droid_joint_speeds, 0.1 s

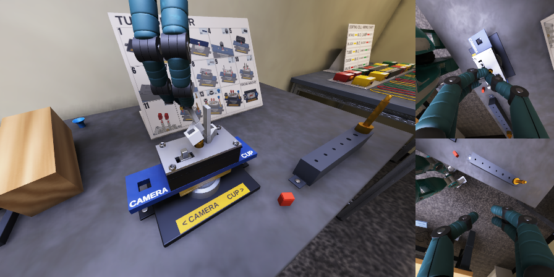R joints 77 96 -47 123 111 -99 83, 330 -329 274, 0 -1 -100, 85 -53 0, 22, tips 0 -20 145, 12 19 146, -12 20 147. L joints 111 43 -93 105 -63 75 75, 354 33 179, -19 -1 -98, 98 -4 -19, 0, tips 0 8 146, 12 -1 144, -12 -13 147. Torso joints 486. Base. Head 0 38. Camera 195 0 235, 79 0 -61, 0 -100 0

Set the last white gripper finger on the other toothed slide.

[0.00, 0.01, 0.00, 0.00, 0.00, 0.00, 0.00, 0.82, 0.000, 0.000, 0.000, 0.000, 0.000, 0.000, 0.000, 0.000, 0.000, -0.01, -0.01, -0.01, 0.00, -0.01, -0.01, 0.01, 1.00, 0.000, 0.000, 0.000, 0.000, 0.000, 0.000, 0.000, 0.000, 0.000, 0.000, 0.000, 0.000, 0.00, 0.00, 0.00]
